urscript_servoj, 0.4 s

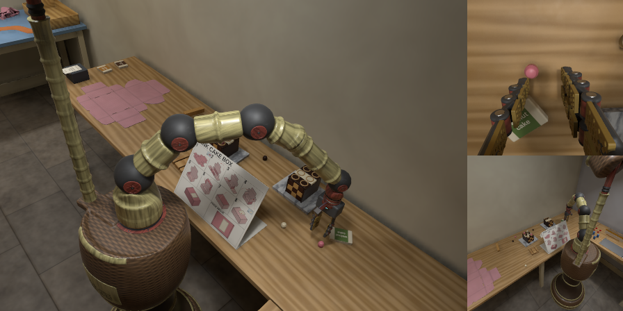R joints 51 42 27 64 0 47 -38, 474 -550 95, 0 1 -100, 24 97 1, 43. Torso joints 312. Base. Camera -502 -670 1222, 66 38 -65, 54 -84 7
servoj([0.8953, 0.7334, 0.4753, 1.1176, 0.0082, 0.8165, -0.6608])
rq_move(172)
set_torso([0.312])
set_base([0.000, 0.000, 0.0000])

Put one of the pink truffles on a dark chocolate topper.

servoj([0.9416, 0.7393, 0.4884, 1.1245, -0.0006, 0.7893, -0.7012])
set_base([0.000, 0.000, -0.0002])
